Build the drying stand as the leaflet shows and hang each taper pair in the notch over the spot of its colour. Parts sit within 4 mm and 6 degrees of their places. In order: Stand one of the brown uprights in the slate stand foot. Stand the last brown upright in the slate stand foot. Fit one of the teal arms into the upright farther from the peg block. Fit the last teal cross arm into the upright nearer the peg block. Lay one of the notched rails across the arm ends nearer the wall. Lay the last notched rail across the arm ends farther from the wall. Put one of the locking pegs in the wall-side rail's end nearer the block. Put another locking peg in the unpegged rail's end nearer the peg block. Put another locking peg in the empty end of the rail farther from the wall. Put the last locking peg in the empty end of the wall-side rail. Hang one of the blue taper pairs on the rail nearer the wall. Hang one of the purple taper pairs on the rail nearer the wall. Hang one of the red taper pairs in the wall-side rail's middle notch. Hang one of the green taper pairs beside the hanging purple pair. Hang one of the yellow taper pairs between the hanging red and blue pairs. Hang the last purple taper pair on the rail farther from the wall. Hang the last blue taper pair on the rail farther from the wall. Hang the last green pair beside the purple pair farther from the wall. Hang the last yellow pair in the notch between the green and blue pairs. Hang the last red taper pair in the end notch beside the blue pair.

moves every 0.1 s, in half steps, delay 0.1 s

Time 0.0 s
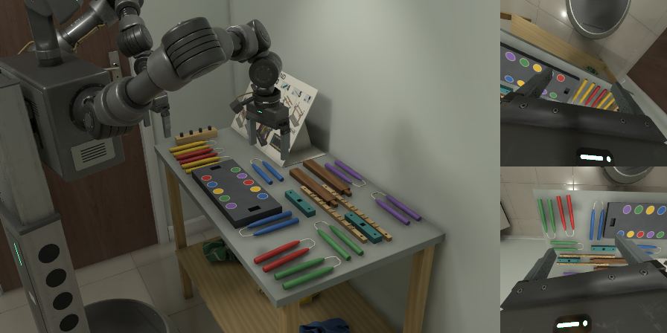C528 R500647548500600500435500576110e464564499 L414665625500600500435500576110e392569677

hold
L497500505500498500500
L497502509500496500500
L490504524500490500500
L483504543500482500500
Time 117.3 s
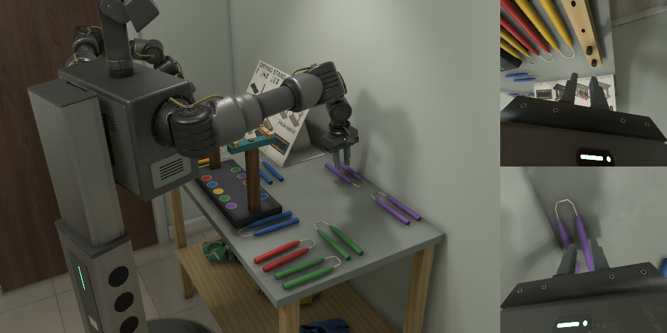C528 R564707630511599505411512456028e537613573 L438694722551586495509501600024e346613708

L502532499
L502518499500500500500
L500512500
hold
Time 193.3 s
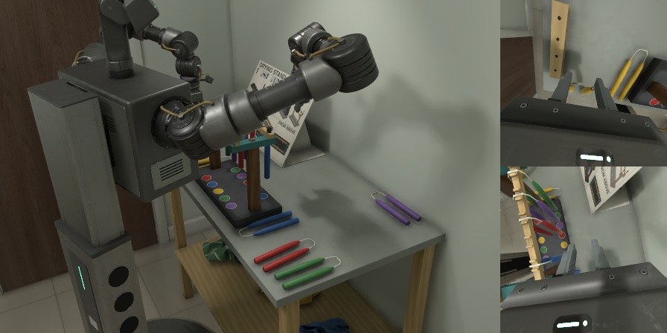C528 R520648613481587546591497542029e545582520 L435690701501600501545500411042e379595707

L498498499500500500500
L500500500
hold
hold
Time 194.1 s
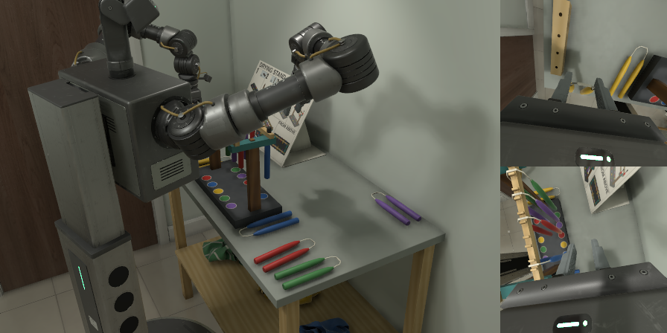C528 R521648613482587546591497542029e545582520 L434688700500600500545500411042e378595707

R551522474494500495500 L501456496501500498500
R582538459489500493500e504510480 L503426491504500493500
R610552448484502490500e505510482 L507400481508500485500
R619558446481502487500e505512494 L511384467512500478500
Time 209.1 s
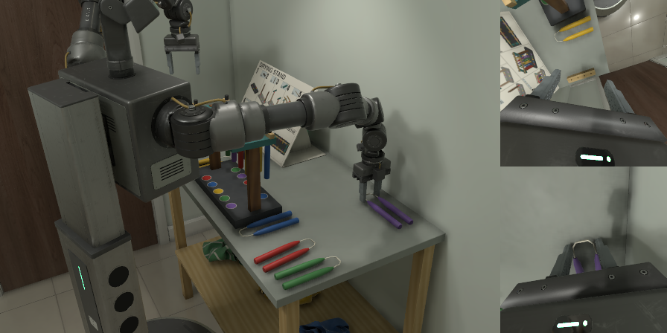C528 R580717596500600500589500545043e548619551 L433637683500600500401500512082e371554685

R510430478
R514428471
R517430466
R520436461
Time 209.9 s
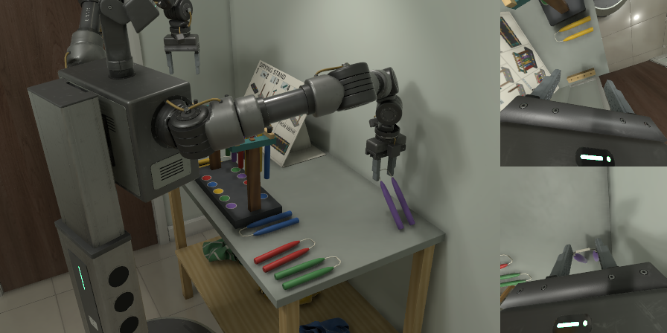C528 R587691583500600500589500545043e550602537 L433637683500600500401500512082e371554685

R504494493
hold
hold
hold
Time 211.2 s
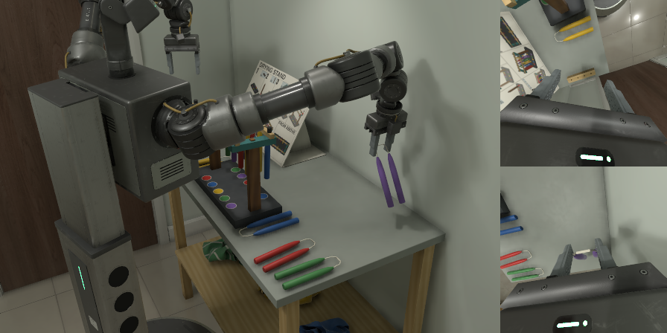C528 R580669586492598516589500545042e549591525 L433637683500600500401500512082e371554685

R418416547542500523500e498502423
R413416551542500523500
R407416553537500520500
R403416554527498515500
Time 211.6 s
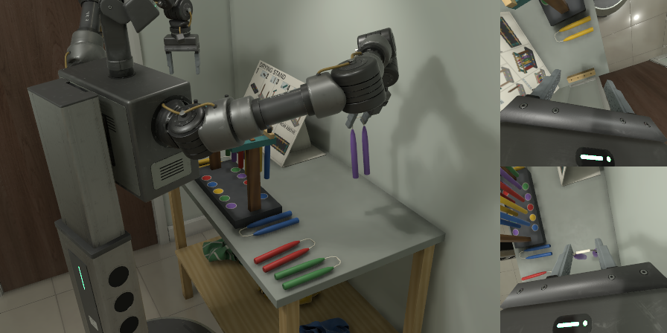C528 R563650596478587545590500545042e548591509 L433637683500600500401500512082e371554685

R398412558518498511500
R394414557
R393418555
R390418552502498499500e485448542
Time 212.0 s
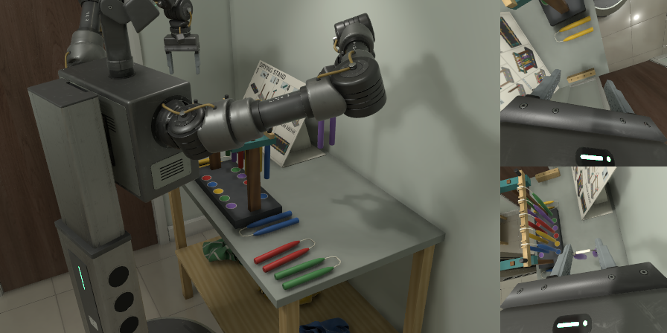C528 R542631608471577556589500545042e547589507 L433637683500600500401500512082e371554685

R388422546502494501500e482446545
R382426539501486502500
R379434534500476500500
R375440529500470500500
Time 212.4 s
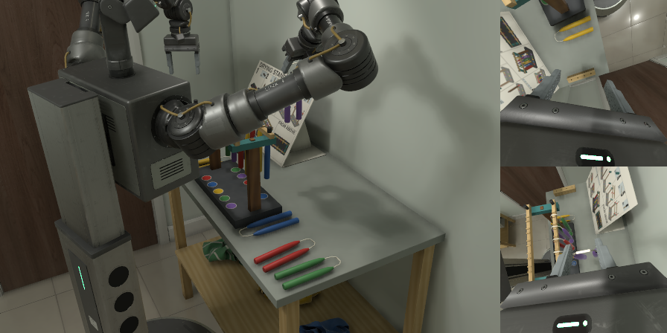C528 R517614618468577555587500549042e544578518 L433637683500600500401500512082e371554685

R370446524501466502500
R368454519501462502500
R367460515500460500500
R366464511500460500500e460464568
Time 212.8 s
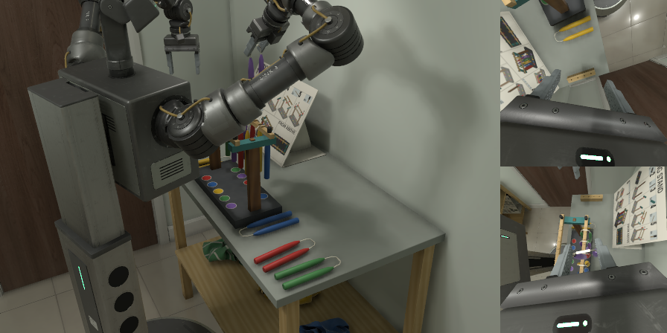C528 R489603624456577546572500569042e538569533 L433637683500600500401500512082e371554685

R365468509501462502500
R362470508501462502500
R365472509501464502500
R365472509500468500500
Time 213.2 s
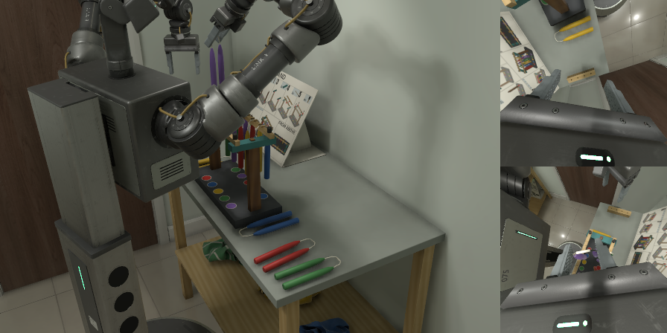C528 R459595626444577531549500587042e528561549 L433637683500600500401500512082e371554685

R367472508500470500500
R384474510502476501500
R404476508502482501500
R435480507501488502500
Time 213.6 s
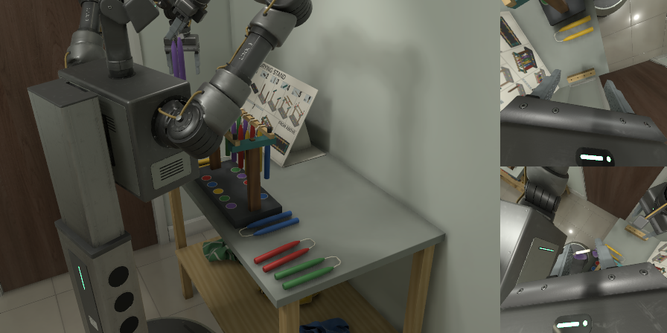C528 R431590629439577518528500596042e513556565 L433637683500600500401500512082e371554685

R462484505501494502500
R480490504
R490494501500498500500
hold
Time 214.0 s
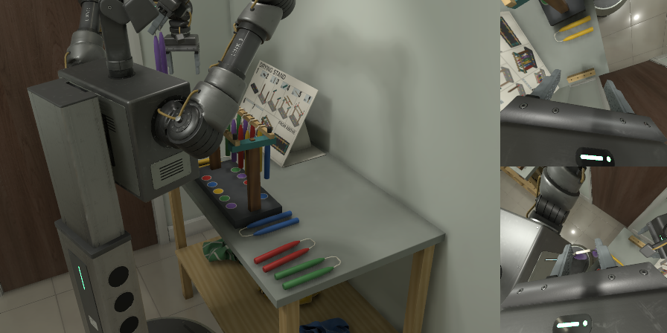C528 R421586631438577514522500597042e506553570 L433637683500600500401500512082e371554685

hold
R500500500
hold
hold
B500500495
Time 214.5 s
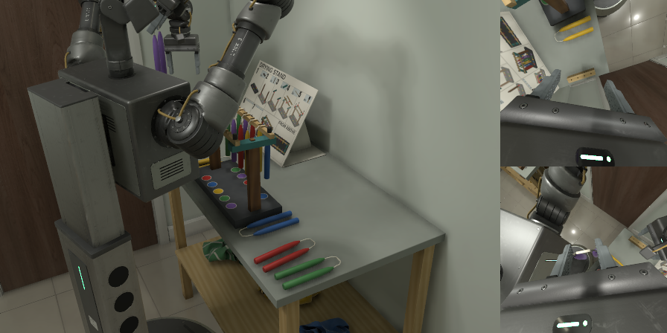C528 R420586631438577514522500598042e505553571 L433637683500600500401500512082e371554685

B500500485
B500500474
B500500464
R505498496 B500500455
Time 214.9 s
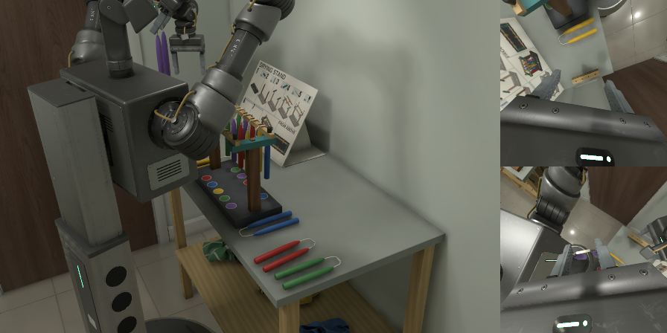C528 R424586630439577517527500596042e505553566 L440637681500600500402500518082e376554686

L503500497 B500500447
B500500440
L502498499 B500500433
R501500498 B500500429
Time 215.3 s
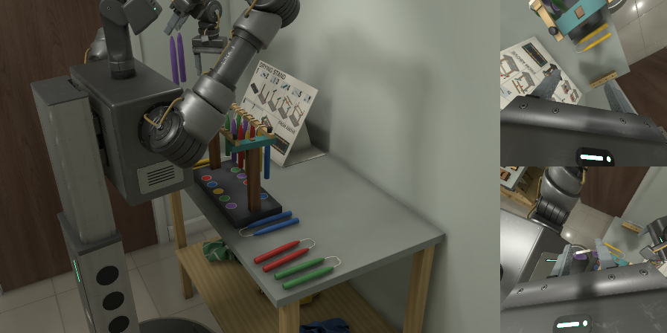C528 R436586625442577527543500590042e506553550 L461637673500600500406500534082e397554689

R501500498500502500500 L501500498 B500500424
B500500422
B500500421
B500500421
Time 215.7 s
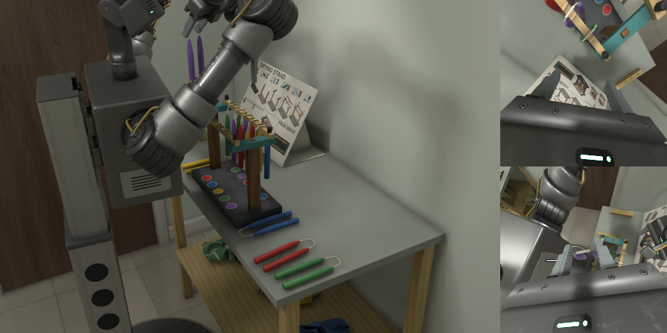C528 R451586614450577540563500578042e502553526 L486638655500600500416500555082e428554686

B500500424
B500500427
B500500431
B500500438
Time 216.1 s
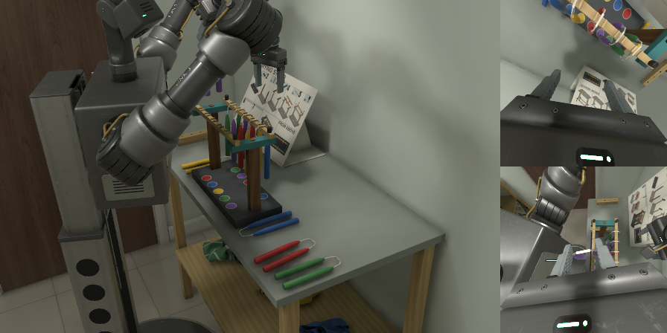C528 R463586601461577551579500561042e492553503 L507637633500600500431500573082e457554676

B500500445
B500500452
L499498502 B500500462
R499500502 B500500471
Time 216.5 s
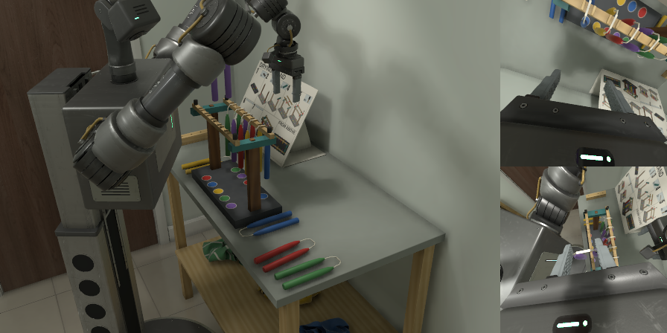C528 R470586590470577556588500547042e481553488 L518637615500600500444500583082e477554664

L499500502 B500500481
B500500492
R499500502500498500500 L497500503
hold
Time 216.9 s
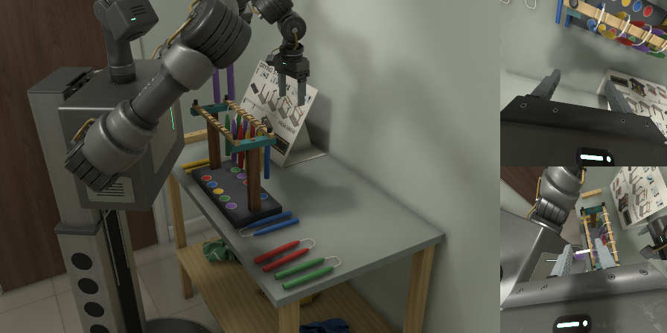C528 R471586587472577558590500543042e477553483 L520637609500600500448500585082e483554659

L501500502
hold
hold
hold
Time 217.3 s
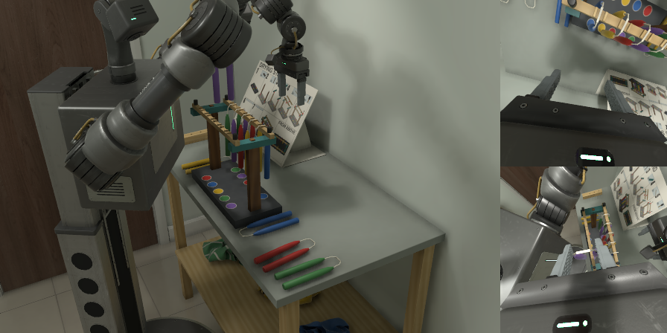C528 R471586587472577557590500544042e477553484 L520637610500600500448500585082e483554660

hold
R500506500
R500514500
R501532498
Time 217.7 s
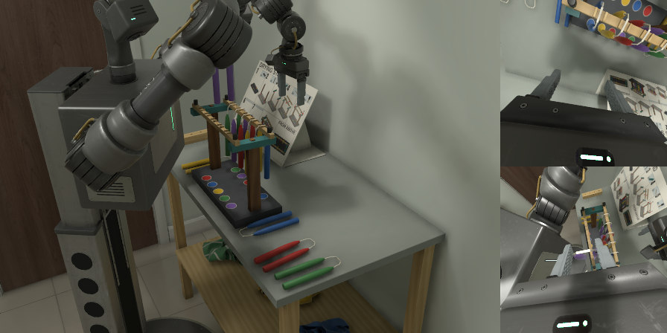C528 R471587587472577557590500544042e477553484 L520637610500600500448500585082e483554660

R501552498
R501564498500502500500
R501564498
R502550499500502500500
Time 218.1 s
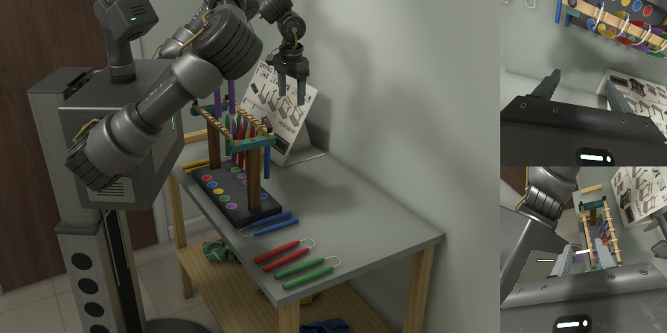C528 R471599587472577558590500543042e482558482 L520637610500600500448500585082e483554660

R500534500
R498520499
R499510498
R500504500
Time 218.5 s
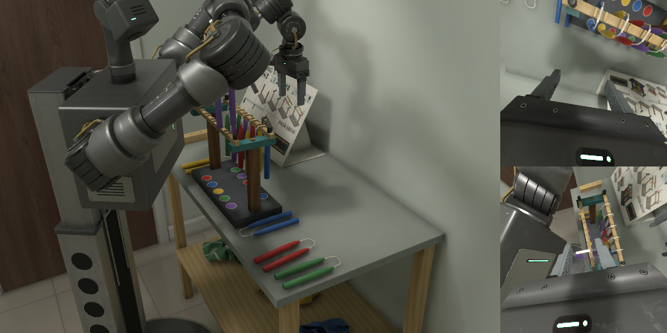C528 R471605587473577558590500543042e485563482 L520637610500600500448500585082e483554660

R500502500
hold
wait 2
R499502502
R497508505499498498500
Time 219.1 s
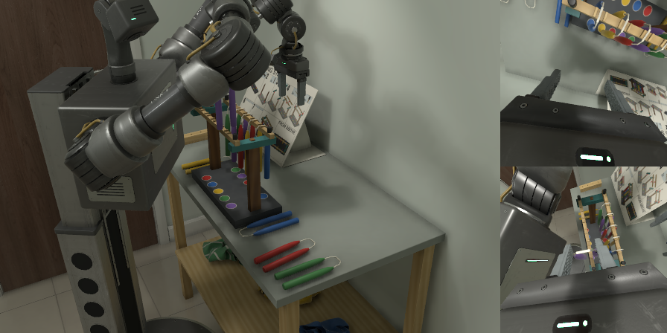C528 R471606587473577558590500543042e485563482 L520637610500600500448500585082e483554660

R497522505
R498536507499498498500
R499550504
R500562500
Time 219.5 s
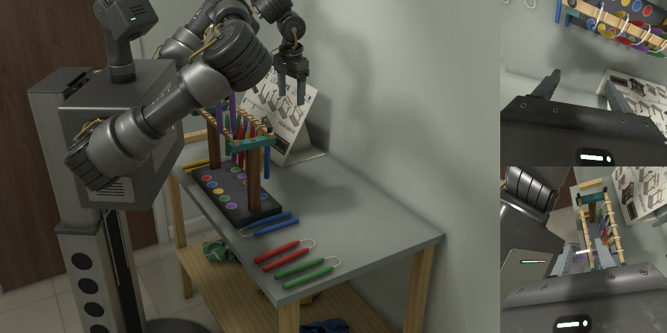C528 R471611588473578557590499544042e487565483 L520637610500600500448500585082e483554660

R499580498
R499594498
R500598500
R500600500
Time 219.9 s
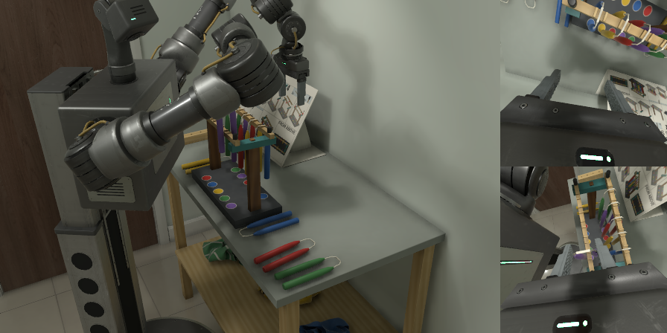C528 R471628588473578557590499544042e492574484 L520637610500600500448500585082e483554660

R500596500
R500588500e519548513
R498566499
R498538499
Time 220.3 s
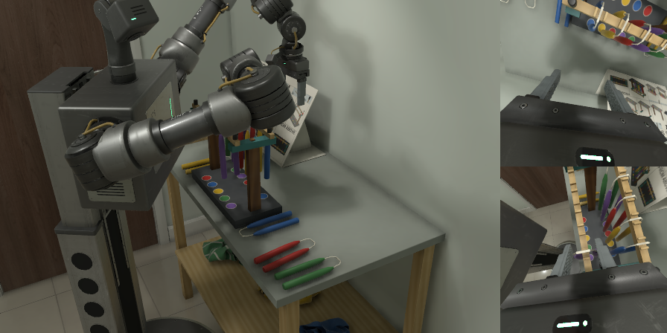C528 R471649589473578557590499544042e498587487 L520637610500600500448500585082e483554660

R499520498
R500512500
hold
R500500500
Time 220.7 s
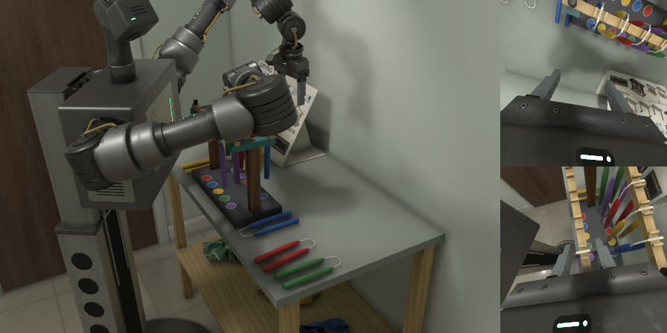C528 R471655588473578557590499544042e499591487 L520637610500600500448500585082e483554660

hold
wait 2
R500500500500500500516
hold
hold
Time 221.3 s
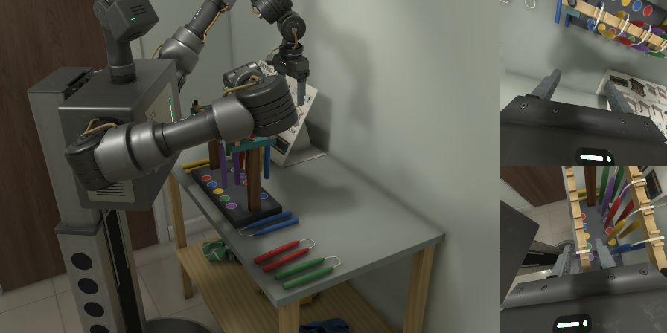C528 R471655589473578557590499544046e499591487 L520637610500600500448500585082e483554660

hold
hold
hold
hold
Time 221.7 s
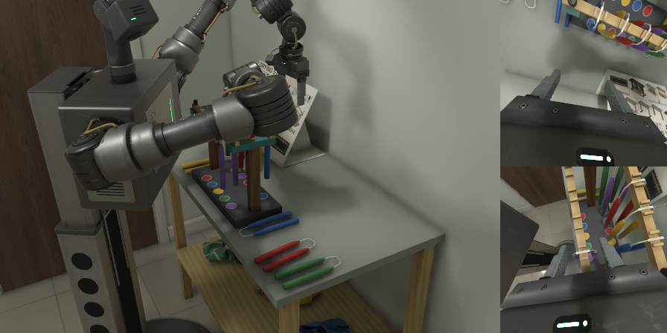C528 R471655589473578557590499544058e499591487 L520637610500600500448500585082e483554660

hold
hold
R501494496
R503488491
